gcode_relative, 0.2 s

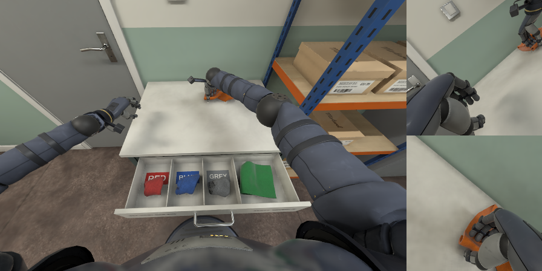R 792 -93 818, 6 0 -100, 100 -5 6, 22, tips 15 29 125, 21 66 125, 4 65 125, -12 67 121, -28 67 109. L 636 266 875, 53 -21 -82, -76 31 -58, 27, tips 15 -26 125, 21 -67 126, 4 -68 125, -12 -68 121, -27 -70 109. Base. Head -5 52. Camera 125 -7 1309, 61 -5 -79, -9 -100 0

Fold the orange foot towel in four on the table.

T1 G91 G1 X1.0 Y-0.1 Z-2.1 A0.0 B0.0 C0.0 S14.1
T1 M100 (thumb) 0.1 2.4 0.0
T1 M100 (index) -0.1 -2.7 0.0
T1 M100 (middle) 0.0 -3.3 0.0
T1 M100 (ring) 0.0 -2.8 0.0
T1 M100 (little) -0.1 -3.4 0.0
T2 G91 G1 X0.0 Y0.0 Z0.0 A0.0 B0.0 C0.0 S26.5
